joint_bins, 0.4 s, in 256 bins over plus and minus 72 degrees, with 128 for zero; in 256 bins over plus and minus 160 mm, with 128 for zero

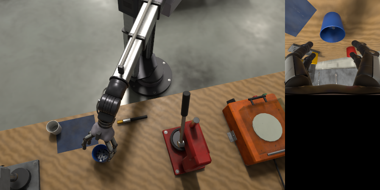R joints 77 189 189 -5 -54 -82, 261 -981 121, 7 -59 -80, 99 11 0, 101, tips 18 -59 146, 18 59 147, -18 59 147, -18 -59 147. Torso joints 888. Camera 498 -1049 1069, -20 38 -90, 85 52 3

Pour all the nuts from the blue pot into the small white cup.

128 129 129 128 126 128 206 128 128 128 128 128 128 128 128 128 128 128 128 97
